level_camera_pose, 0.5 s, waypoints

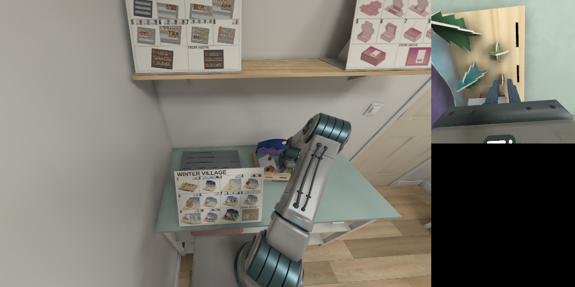R 421 745 556, 0 100 1, -3 1 -100, 18. Base. Head -3 43. Camera 810, 0 68 73, 100 0 0
R605686389500600501497501400018 B500500500 E500500

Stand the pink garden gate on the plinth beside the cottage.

R604676389500600500496500400022
